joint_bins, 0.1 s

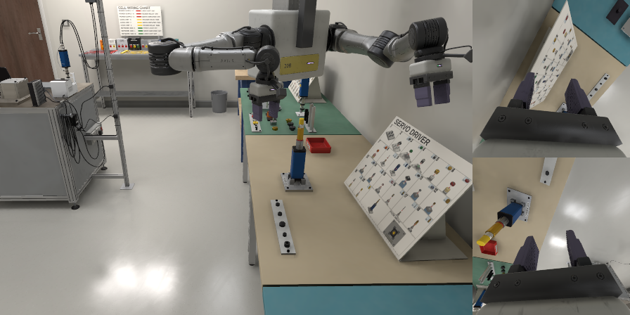R joints 77 81 -77 133 89 -92 53, 353 -360 295, 0 0 -100, -1 -100 0, 50. L joints 87 -13 -54 35 45 -90 32, 712 -75 388, 36 -3 -93, -13 -99 -1, 55. Torso joints 434. Base. Camera 1199 -979 633, -78 47 -42, 51 86 0

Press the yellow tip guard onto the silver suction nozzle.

125 135 128 122 127 132 115 136 128 128 128 128 128 128 128 149 128 128 128 128
